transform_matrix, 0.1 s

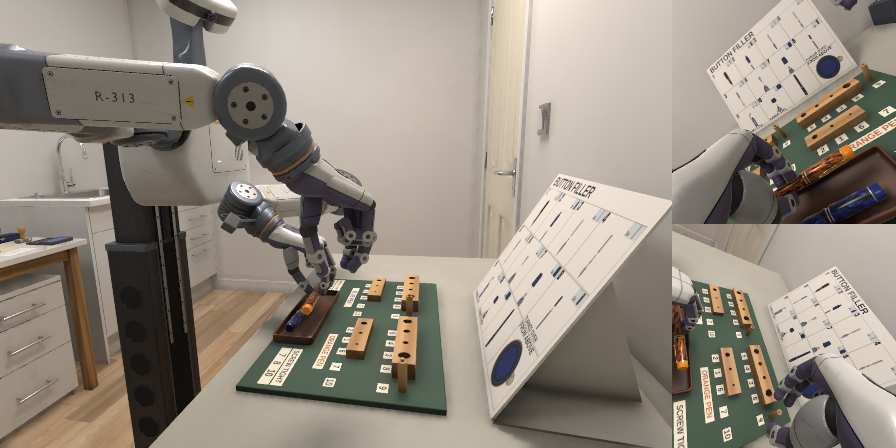R 460 -360 980, 0 1 -100, 71 70 1, 25, tips 15 27 125, 23 66 125, 6 66 125, -10 40 66, -22 39 59. L 371 -150 863, 26 -1 -97, -96 -7 -26, 9, tips 15 -34 124, 23 -58 125, 6 -58 125, -10 -42 56, -22 -42 51. Base. Camera 570 -825 1121, -22 96 -18, 97 22 -3
right matrix: -0.702 0.712 0.001 0.460 0.712 0.702 0.007 -0.360 0.004 0.006 -1.000 0.980; gripper: 0.025; thumb: 0.015 0.027 0.125; index: 0.023 0.066 0.125; middle: 0.006 0.066 0.125; ring: -0.010 0.040 0.066; little: -0.022 0.039 0.059
left matrix: 0.062 -0.963 0.261 0.371 -0.998 -0.067 -0.009 -0.150 0.026 -0.260 -0.965 0.863; gripper: 0.009; thumb: 0.015 -0.034 0.124; index: 0.023 -0.058 0.125; middle: 0.006 -0.058 0.125; ring: -0.010 -0.042 0.056; little: -0.022 -0.042 0.051
base: 0.000 0.000 0.000

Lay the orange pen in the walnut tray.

right matrix: -0.702 0.712 0.002 0.460 0.712 0.702 0.006 -0.360 0.002 0.006 -1.000 0.980; thumb: 0.015 0.026 0.124; index: 0.023 0.067 0.125; ring: -0.010 0.041 0.065
left matrix: 0.055 -0.963 0.264 0.370 -0.998 -0.060 -0.011 -0.152 0.027 -0.263 -0.964 0.858; gripper: 0.000; thumb: 0.017 -0.053 0.117; index: 0.022 -0.049 0.122; middle: 0.005 -0.049 0.121; little: -0.021 -0.042 0.051
